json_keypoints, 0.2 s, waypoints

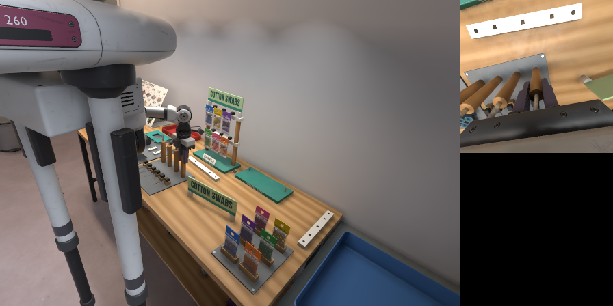R 620 85 881, 0 0 -100, -29 -96 0, 23. Base. Camera -124 -494 1404, 81 37 -45, 46 -88 10
{"arm": {"points": [619.2, 85.1, 1001.2, 625.9, 105.5, 881.3, 613.4, 64.6, 881.2]}, "base": [0.0, 0.0, 0.000]}

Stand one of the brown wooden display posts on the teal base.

{"arm": {"points": [619.2, 85.0, 1007.2, 622.6, 94.7, 887.2, 616.7, 75.5, 887.2]}, "base": [-0.1, 0.1, 0.000]}
